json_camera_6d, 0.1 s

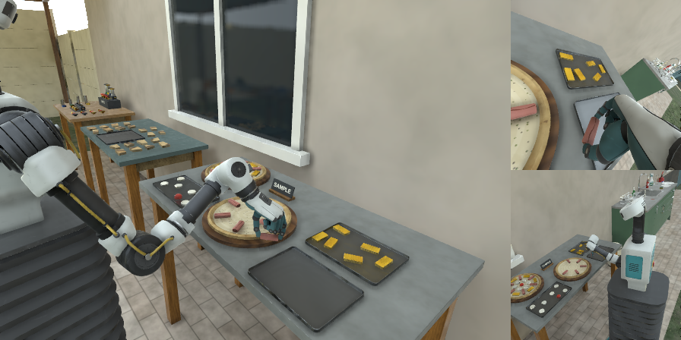R 42 190 904, -1 94 35, 98 8 -19, 32, tips 15 14 124, 15 79 126, 7 44 68, -10 41 61, -21 40 55. Base. Camera 585, 0 -93 -36
{"arm": {"position": [0.042, 0.190, 0.904], "rotation": [0.205, -0.343, 0.917, 0.979, 0.080, -0.188], "gripper": 0.032, "thumb": [0.015, 0.014, 0.124], "index": [0.015, 0.079, 0.126], "middle": [0.007, 0.044, 0.068], "ring": [-0.010, 0.041, 0.061], "little": [-0.021, 0.040, 0.055]}, "base": [0.000, 0.000, 0.000]}

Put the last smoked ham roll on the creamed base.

{"arm": {"position": [0.039, 0.176, 0.942], "rotation": [0.023, -0.361, 0.932, 1.000, 0.011, -0.020], "gripper": 0.017, "thumb": [0.015, 0.018, 0.124], "index": [0.016, 0.074, 0.125], "middle": [0.007, 0.044, 0.069], "ring": [-0.010, 0.041, 0.061], "little": [-0.021, 0.040, 0.055]}, "base": [0.000, 0.000, 0.000]}
